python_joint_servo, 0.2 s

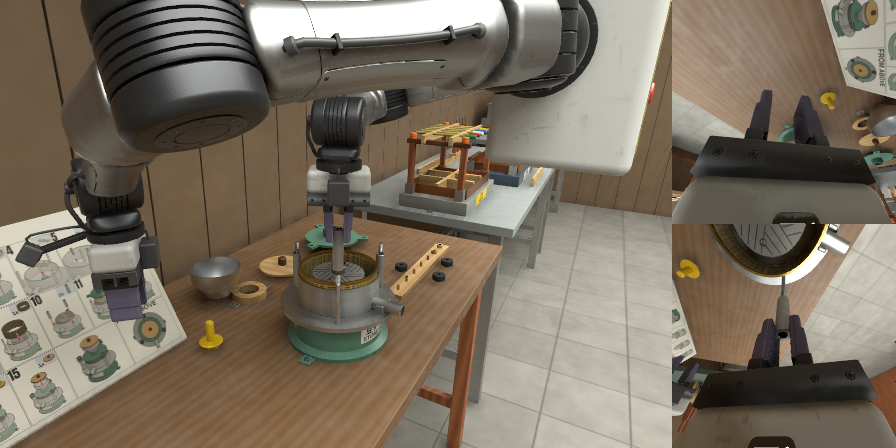R joints 75 -18 -96 92 76 -89 -10, 282 227 255, 0 0 -100, -85 -52 0, 16. L joints 83 71 -109 94 85 -64 71, 465 484 189, 0 0 -100, 73 -69 0, 30. Torso joints 435. Base. Camera -71 789 505, 50 -79 -34, -84 -54 1
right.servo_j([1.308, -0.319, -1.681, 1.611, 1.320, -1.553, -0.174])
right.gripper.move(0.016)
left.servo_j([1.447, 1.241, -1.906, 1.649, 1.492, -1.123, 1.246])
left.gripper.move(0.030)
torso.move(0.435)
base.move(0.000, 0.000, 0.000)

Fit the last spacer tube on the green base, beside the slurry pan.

right.servo_j([1.302, -0.316, -1.687, 1.610, 1.315, -1.548, -0.176])
right.gripper.move(0.000)
